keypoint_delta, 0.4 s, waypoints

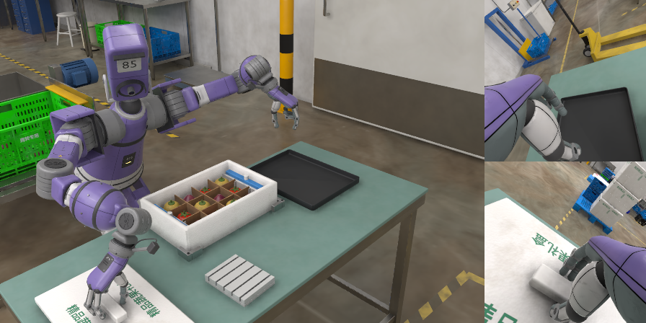R -357 861 909, 0 100 0, -73 0 -68, 46, tips 15 16 125, 24 77 126, 6 77 125, -10 40 66. L 127 672 1571, 0 100 0, -95 0 31, 31, tips 15 -15 124, 15 -79 125, 6 -43 74, -10 -40 66. Base. Camera 905, -2 46 89, 100 4 0

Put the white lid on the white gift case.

R500501500493499493508499507t500505500i500495500m500495500r500500500 L500500500t500500499i500500500m500500500r500500500
